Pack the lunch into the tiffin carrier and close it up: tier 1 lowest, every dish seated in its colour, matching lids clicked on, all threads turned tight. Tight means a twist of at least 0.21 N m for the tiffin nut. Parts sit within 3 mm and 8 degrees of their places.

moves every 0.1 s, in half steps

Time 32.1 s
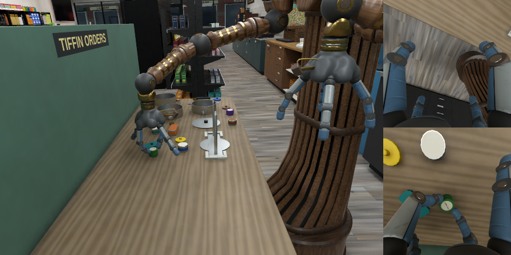C522 R451624502502600499435500424037t500474680i644500660m500530679r358500661e508526586 L587565416500600500408500540196t500610679i610500679m500390679r390500679e686523405

Rt500502499i502500498m500498499
Rt500503498i499500500m500496498r498500499
Ri498500501r501500500
Rt500504498i498500501m500494498r501500501
Ri501500499r505500503
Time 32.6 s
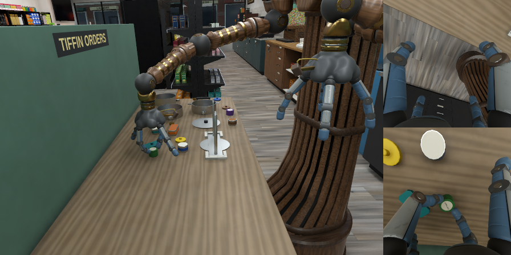C522 R451624502502600499435500424036t500474679i637500665m500529679r359500662e508526586 L586565416500600500408500540196t500610679i610500679m500390679r390500679e686523405

Rr506500505
R502494504i504500497r504500503
R502478504r503500502
R503460505
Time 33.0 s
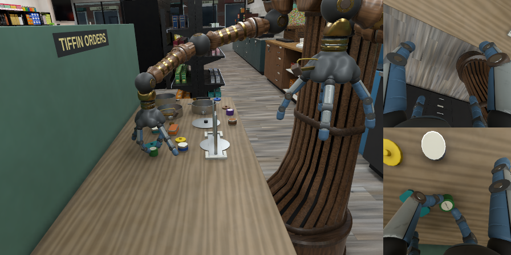C522 R452624502502600499435500424036t500474679i637500665m500529679r364500665e508525587 L587565416500600500408500540196t500610679i610500679m500390679r390500679e686523405

R501444520500502500500
R503438535500504500500e482462542
R499446553500506500500e481464558
R499462571499508498500e481476569
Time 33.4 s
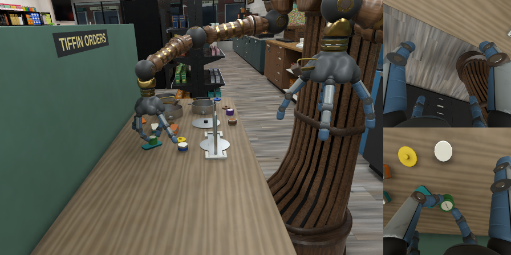C522 R451611509500600499433499426036t500474679i640500663m500529679r365500666e504517598 L587565416500600500408500540196t500610679i610500679m500390679r390500679e686523405

R497480592499512498500e482486585
R498490610499514498500e485492603
R497492622499514498500e490492608
R498494628501514497500e499492612
